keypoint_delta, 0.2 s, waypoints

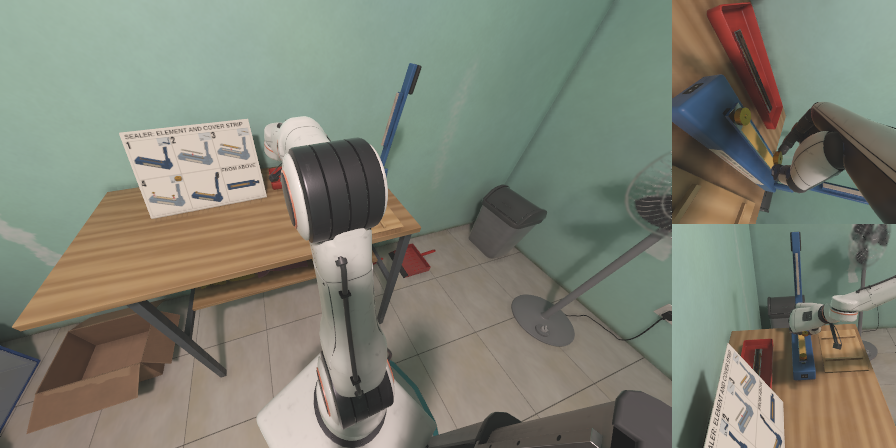R -6 444 752, 69 71 15, -18 -4 98, 10, tips 20 44 177, 23 86 178, 10 64 89, -15 61 80, -32 59 72. Base. Camera 566, 0 68 73, 100 0 0

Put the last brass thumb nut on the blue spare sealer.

R546502528501498506506498487t501512497i501489497m500500500r500500500l501500500 B500500500
